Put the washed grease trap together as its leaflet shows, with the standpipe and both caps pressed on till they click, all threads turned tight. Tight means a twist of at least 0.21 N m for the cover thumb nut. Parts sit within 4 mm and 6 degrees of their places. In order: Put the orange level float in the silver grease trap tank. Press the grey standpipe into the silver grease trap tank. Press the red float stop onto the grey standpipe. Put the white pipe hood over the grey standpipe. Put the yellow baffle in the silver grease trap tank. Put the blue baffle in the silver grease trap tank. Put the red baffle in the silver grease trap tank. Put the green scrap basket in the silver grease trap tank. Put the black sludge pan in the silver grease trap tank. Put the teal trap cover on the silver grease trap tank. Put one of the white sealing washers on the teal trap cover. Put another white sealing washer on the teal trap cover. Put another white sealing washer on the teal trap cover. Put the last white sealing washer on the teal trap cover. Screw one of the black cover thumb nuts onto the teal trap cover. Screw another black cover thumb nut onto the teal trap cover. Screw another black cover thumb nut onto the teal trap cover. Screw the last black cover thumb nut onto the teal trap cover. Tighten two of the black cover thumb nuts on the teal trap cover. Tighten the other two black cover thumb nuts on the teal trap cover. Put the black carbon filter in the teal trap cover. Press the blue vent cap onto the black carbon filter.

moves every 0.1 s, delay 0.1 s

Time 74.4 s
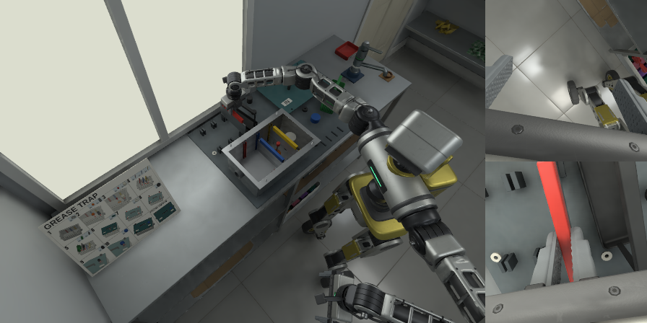C559 R487770479493599508575500566013e563709474 L559742274472595513521493598110e641682240

R503433494
R505435488
R509439480
R515446468
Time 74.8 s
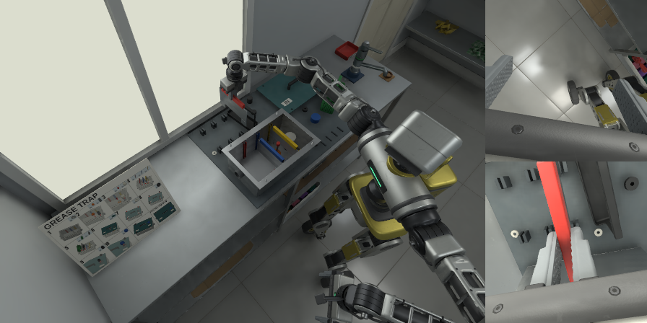C559 R488741476493599507575500566012e563700474 L559742273472595513521493598110e641682240

R520457457
R525474449
R527490443e505495503
R528503441
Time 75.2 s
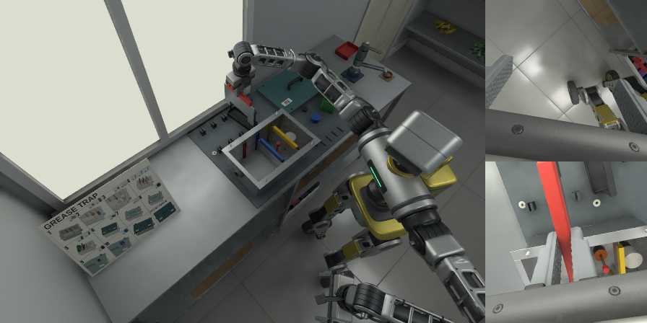C559 R497723459493599508575500566012e564695474 L559742273472595513521493598110e641682240

R528511440
R528514442
R527514444
R525513447
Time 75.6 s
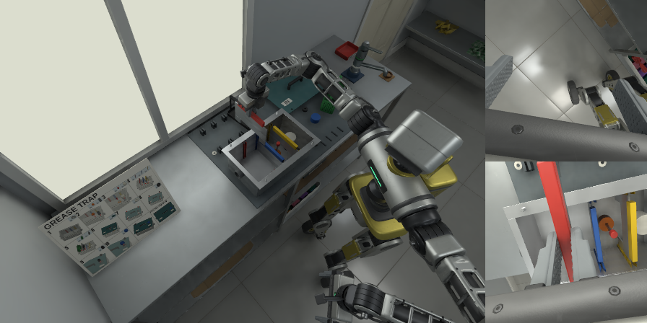C559 R509725434492599508575500566012e564695474 L559742273472595513521493598110e641682240

R522512453e488496488
R514508470e492495491
R505503488
hold
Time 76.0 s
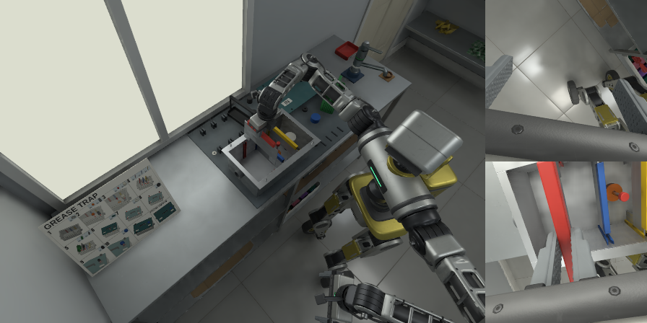C559 R517730416493599508575500566012e560694469 L559742273472595513521493598110e641682240

hold
hold
hold
R499506501498500498500
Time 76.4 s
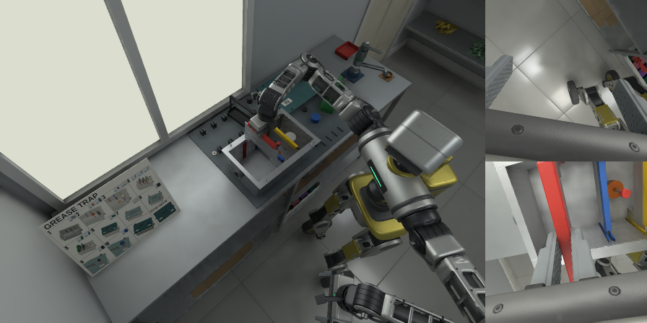C559 R517730415493599508575500566012e560693469 L559742273472595513521493598110e641682240

R498511502496501496500
R498512502497501497500
R498510502498500498500
R498506502
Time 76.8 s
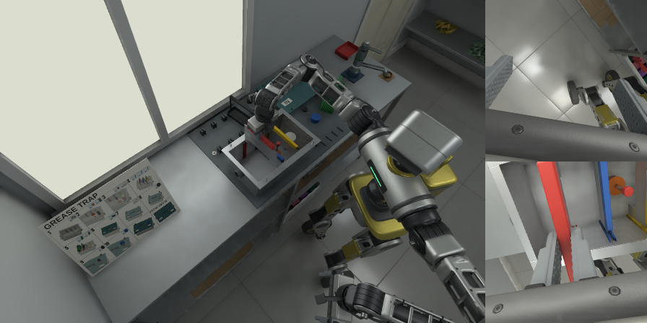C559 R517734416497600504576500566012e560695470 L559742274472595513521493598110e641682240

R498504503500500500500
R499505501
R501508499501500501500
R503508496503500503500
